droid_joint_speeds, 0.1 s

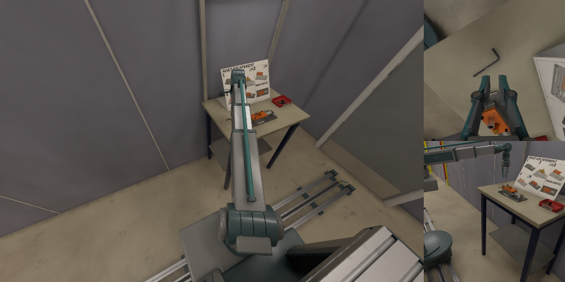R joints 28 99 128 128 0 -99 -94, 675 -330 953, 0 0 -100, 92 -40 0, 15. Torso joints 573. Base. Camera 24 137 1558, 58 -27 -77, -43 -90 0

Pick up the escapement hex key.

[-0.08, -0.09, 0.004, 0.004, -0.01, 0.09, -1.00, 0.84, 0.000, 0.000, 0.000, 0.00]
